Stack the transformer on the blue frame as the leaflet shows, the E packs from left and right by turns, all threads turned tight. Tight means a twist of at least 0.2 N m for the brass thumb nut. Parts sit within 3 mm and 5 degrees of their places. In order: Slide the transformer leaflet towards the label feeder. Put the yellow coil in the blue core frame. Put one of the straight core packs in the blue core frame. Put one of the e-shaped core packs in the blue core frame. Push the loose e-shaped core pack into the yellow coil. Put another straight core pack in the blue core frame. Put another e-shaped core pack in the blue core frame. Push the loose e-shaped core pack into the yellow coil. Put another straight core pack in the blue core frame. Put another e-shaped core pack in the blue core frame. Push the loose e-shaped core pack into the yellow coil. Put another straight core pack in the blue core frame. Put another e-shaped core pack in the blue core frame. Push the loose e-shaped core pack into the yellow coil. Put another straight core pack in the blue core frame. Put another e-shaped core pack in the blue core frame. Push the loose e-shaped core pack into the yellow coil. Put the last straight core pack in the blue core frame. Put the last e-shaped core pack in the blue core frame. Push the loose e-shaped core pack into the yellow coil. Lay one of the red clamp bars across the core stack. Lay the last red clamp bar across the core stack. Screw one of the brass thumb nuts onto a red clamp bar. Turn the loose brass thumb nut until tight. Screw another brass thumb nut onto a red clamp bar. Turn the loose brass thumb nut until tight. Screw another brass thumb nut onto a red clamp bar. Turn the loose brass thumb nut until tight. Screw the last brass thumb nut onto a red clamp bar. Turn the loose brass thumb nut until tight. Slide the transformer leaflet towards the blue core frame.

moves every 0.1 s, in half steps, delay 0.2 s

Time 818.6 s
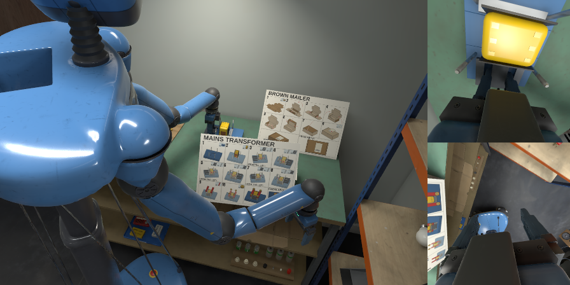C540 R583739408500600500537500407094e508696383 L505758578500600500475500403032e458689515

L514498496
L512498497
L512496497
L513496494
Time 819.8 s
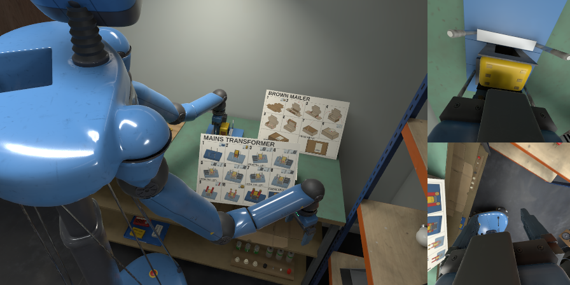C540 R583739408500600500537500407094e508696383 L514759576500600500476500403032e463685516

L502498500500500500510
L502498500500500500506
hold
hold
L500498498
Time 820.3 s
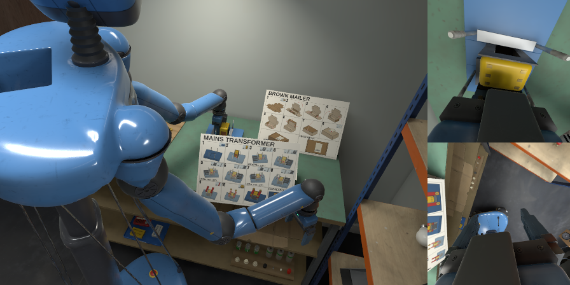C540 R583739408500600500537500407094e508696383 L514758576500600500476500403040e463685516

L500492498
L500484498
L498476500
L486476504
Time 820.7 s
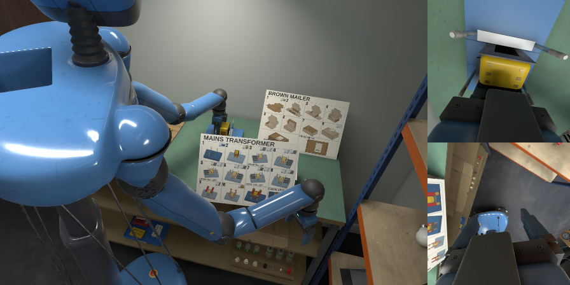C540 R583739408500600500537500407094e508696383 L514757575500600500475500403038e463685516

L469484508
L457492509
L451500510
L459508511
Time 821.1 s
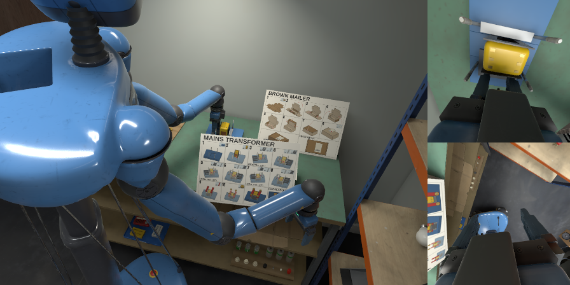C540 R583739408500600500536500407094e508696383 L510753577500600500475500403038e461687515

L473520507
L488522503
L498520498
L512512497
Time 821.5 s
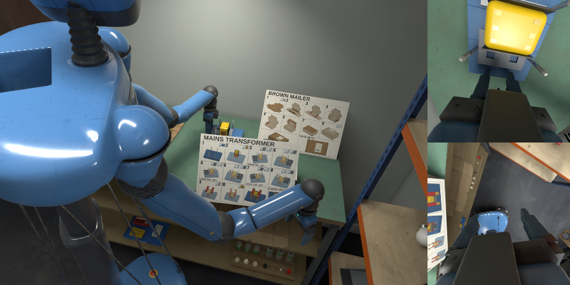C540 R583739408500600500537500407094e508696383 L502756579500600500476500403038e456690514

L524504495
L527498493
L527498493
L523500493
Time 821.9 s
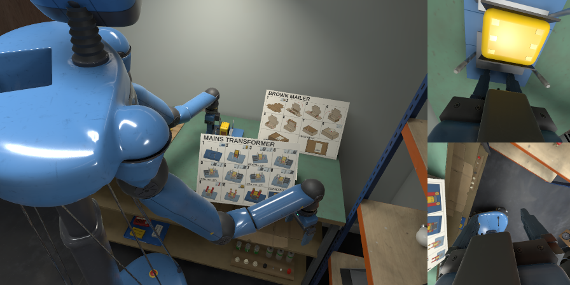C540 R583739408500600500537500407094e508696383 L505758578500600500476500403038e457689515

L518500496
L512500497
L508500497
hold
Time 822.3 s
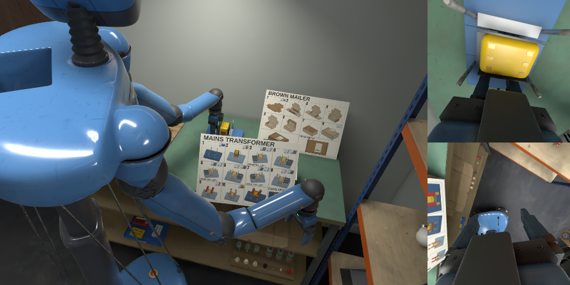C540 R583739408500600500537500407094e508696383 L510758577500600500476500403038e460687515

L502500500
hold
hold
hold
L496498500
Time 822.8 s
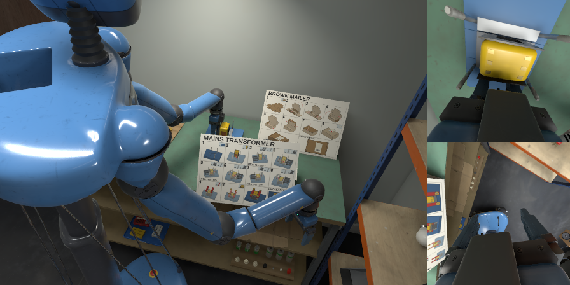C540 R583739408500600500537500407094e508696383 L511758576500600500476500403038e461687515

L492492501
L486472500500496500500
L477456497500490500488
L461466495500478500500
L442486491500468500500
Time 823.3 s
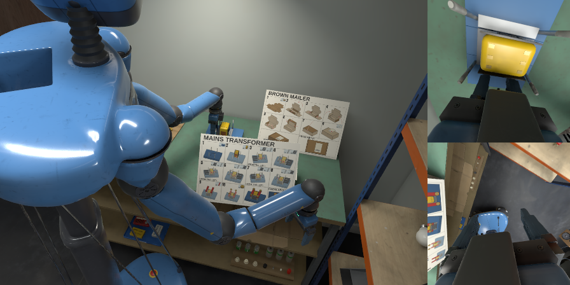C540 R583739408500600500537500407094e508696383 L510757576500600500476500403038e459688514

L436496490500466500500
L434500490500464500500
L434504490500464502500
L434504490498464502500
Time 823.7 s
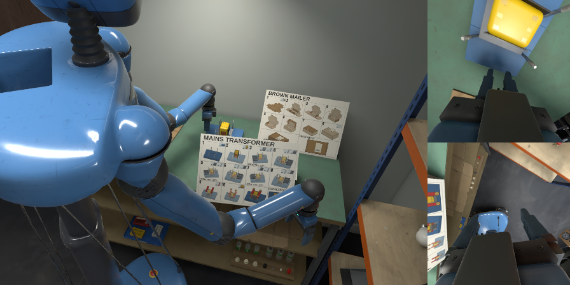C540 R583739408500600500537500407094e508696383 L498751575500600500497500400026e452695509

L436502490498464500500
L436502490500466500500
L434502488500466500500
L434502490500464500500
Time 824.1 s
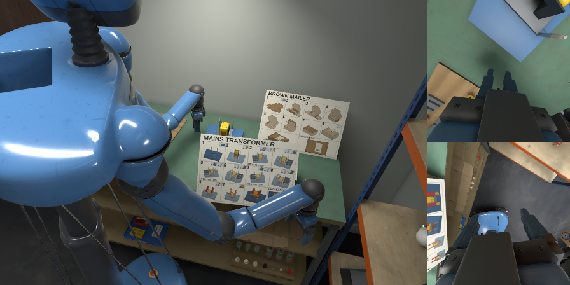C540 R583739408500600500537500407094e508696383 L485751573500600500522500402026e443700504

L436502490500464500500
L436502490500464502500
L436504490500464502500
L434504490500464500500
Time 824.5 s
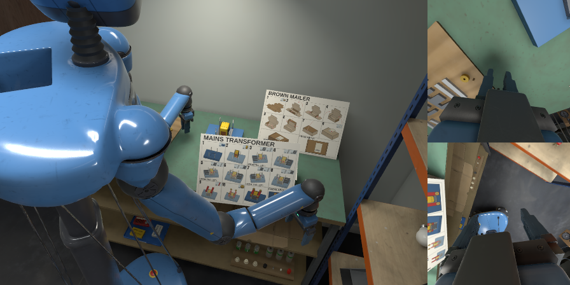C540 R583739408500600500537500407094e508696383 L469752570501600500550500414026e436704498

L434502490500466500500
L436502490498466500500
L436502490498464500500
L436502490500464502500
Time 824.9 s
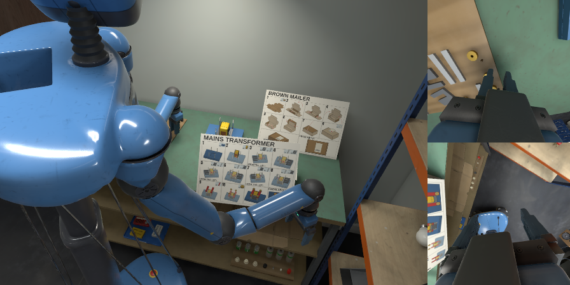C540 R583739408500600500537500407094e508696383 L455753568500600500572500430026e430707493

L440502491500468502500
L449502492500472500500
L463500494500480500500
L475500495500488500500
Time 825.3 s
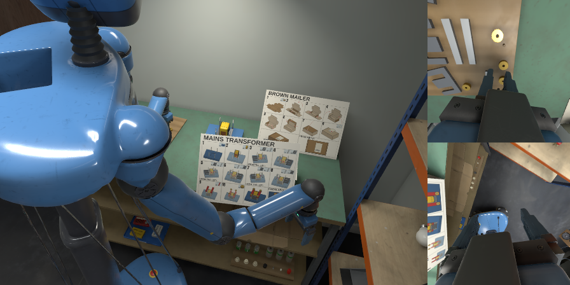C540 R583739408500600500537500407094e508696383 L441753566500600500588500452026e426708489

L486500498500492502500
L492500499
L496500500500498500500
hold
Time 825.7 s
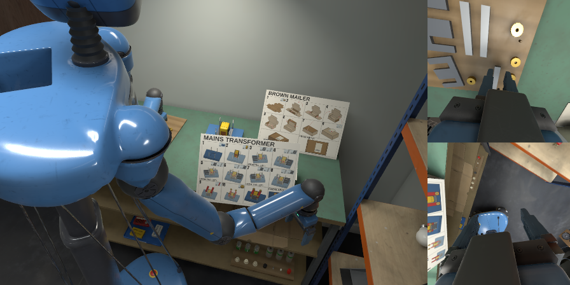C540 R583739408500600500537500407094e508696383 L435753565500600500593500462026e425708487

hold
hold
hold
L502516502
L502532504
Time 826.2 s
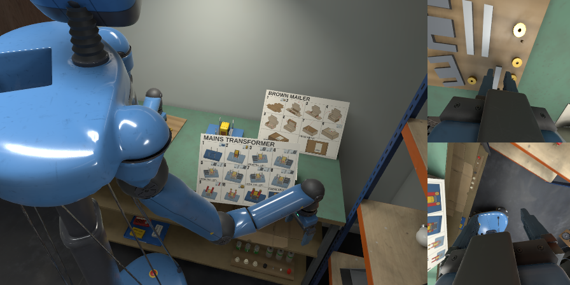C540 R583739408500600500537500407094e508696383 L435753565500600500593500463026e425708487

L500536502
L500532502
L500528500
L500522500
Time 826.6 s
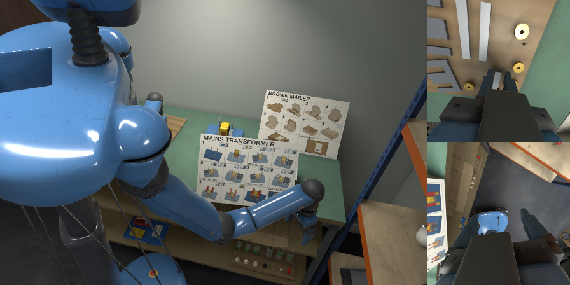C540 R583739408500600500537500407094e508696383 L435760566500600500593500463026e425708487

L500512500
hold
hold
L500500500500500500474
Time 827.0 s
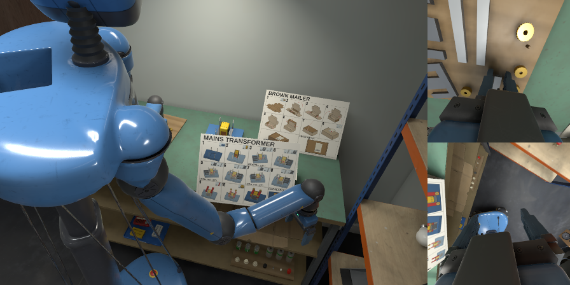C540 R583739408500600500537500407094e508696383 L435764566500600500593500463026e425708487

hold
hold
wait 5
L500472500
L504446500500506500500
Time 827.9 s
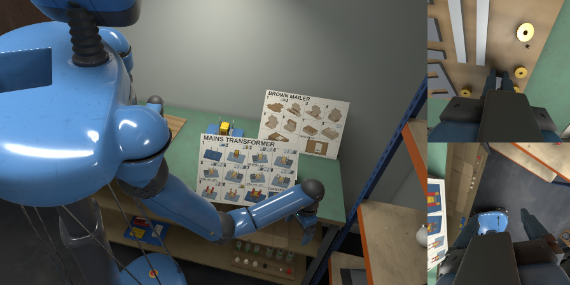C540 R583739408500600500537500407094e508696383 L435764566500600500593500463015e425708487

L524442499500526500500
L544450499500548500500
L558464499500564500500
L564476498500572500500
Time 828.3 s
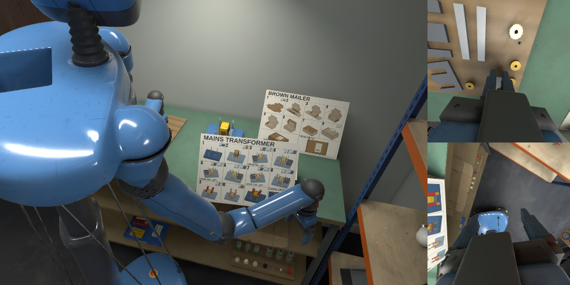C540 R583739408500600500537500407094e508696383 L436757566500600500591500459015e425708487

L566480498500574500500
L566480498502576500500
L566482498500576500500
L566482498500574500500
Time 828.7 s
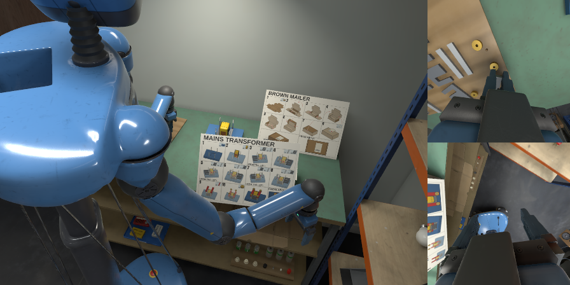C540 R583739408500600500537500407094e508696383 L451749566500600501555501416015e429707490

L566480498502574500500
L566480498502574500500
L566480500500574500500
L566480498500576502500
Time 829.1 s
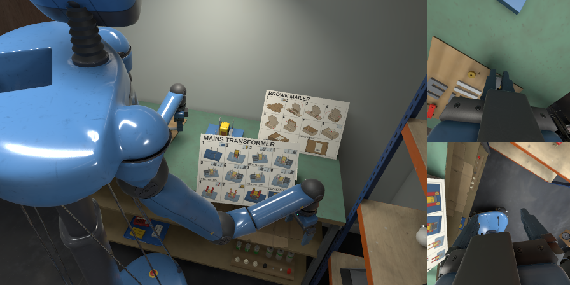C540 R583739408500600500537500407094e508696383 L464745565500600501507501400015e434706493

L566480498502576502500
L564480498502574500500
L564480498500574500500
L566480498500576502500
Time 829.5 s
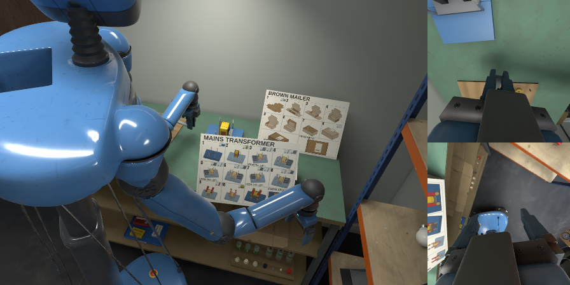C540 R583739408500600500537500407094e508696383 L481741565500600502445502417015e440703498

L566480498502576502500
L566480500502574502500
L566480500502574502500
L564482498502572500500
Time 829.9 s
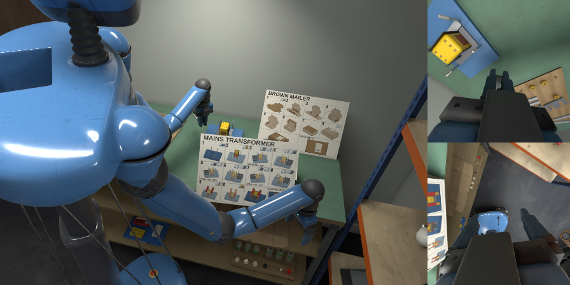C540 R583739408500600500537500407094e508696383 L495737564500600503408501460015e448700502

L554496497504562500500
L540510499506546499500
L522516501504526500500
L508516501504510500500
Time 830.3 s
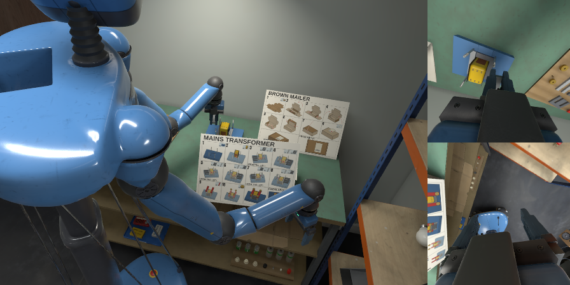C540 R583739408500600500537500407094e508696383 L509734564501600504401500512015e456695505

L500512500
L498508500502500500500
L498504500502500500500
hold
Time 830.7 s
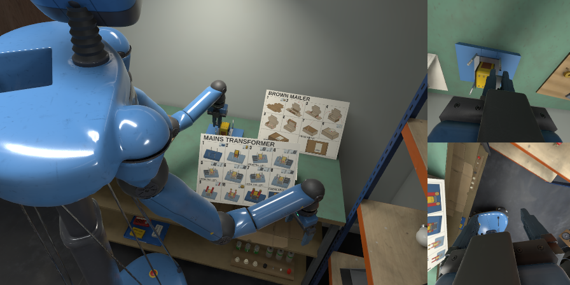C540 R583739408500600500537500407094e508696383 L512738564502600506403500525015e457695504

L500498500
hold
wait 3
L500506500
L500512500
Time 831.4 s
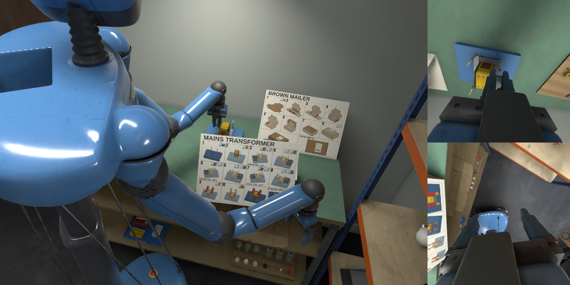C540 R583739408500600500537500407094e508696383 L512738564502600507403500525015e457696504

L498514498502498498500
L498512498
L498508496500500500500
L499504494
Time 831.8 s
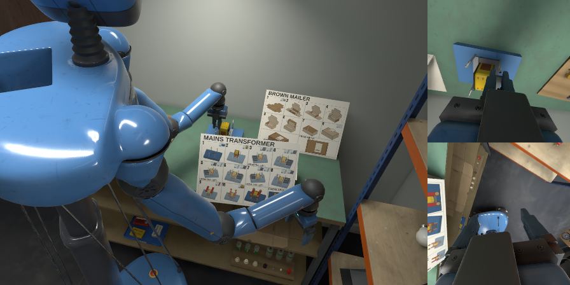C540 R583739408500600500537500407094e508696383 L512740564502600507403500524015e456696503

L499512494
L500522496
L500528496496500500500
L498528496
